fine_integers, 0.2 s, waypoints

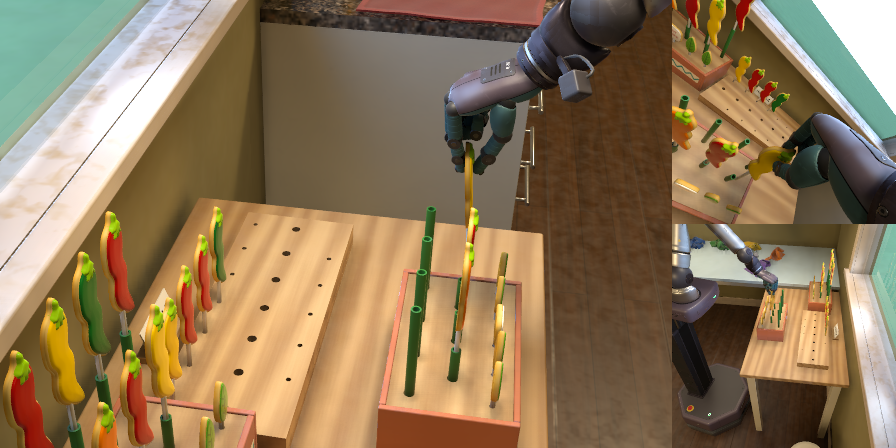R 424 218 305, 7 -8 -99, 98 18 6, 0, tips 15 36 124, 16 55 126, 7 45 64, -10 43 57, -22 42 51. Base. Camera 250 1181 863, 28 -78 -56, -94 -34 2
42447,21806,30529,19401,23310,-257,0,1537,3645,12422,1599,5526,12636,672,4479,6391,-989,4274,5670,-2196,4192,5114,0,0,0

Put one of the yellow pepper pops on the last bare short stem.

42295,21789,29779,19353,23196,371,0,1668,4449,12177,1708,4711,12386,667,4460,6346,-1013,4307,5619,-2161,4191,5113,5,19,0
